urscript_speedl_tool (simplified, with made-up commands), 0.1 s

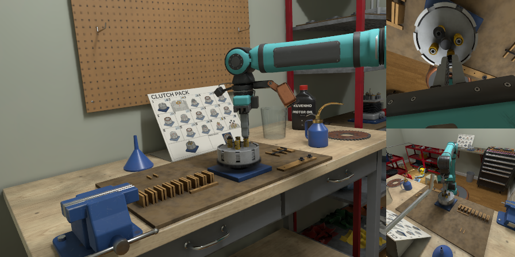R 150 218 1012, 0 100 0, 31 0 95, 8. Camera 361, -1 19 98, 100 8 0

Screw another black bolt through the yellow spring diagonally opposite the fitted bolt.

speedl(in_tool([-0.001, 0.001, 0.000, 0.08, 0.05, 0.09]), a=5)
rq_move(202)
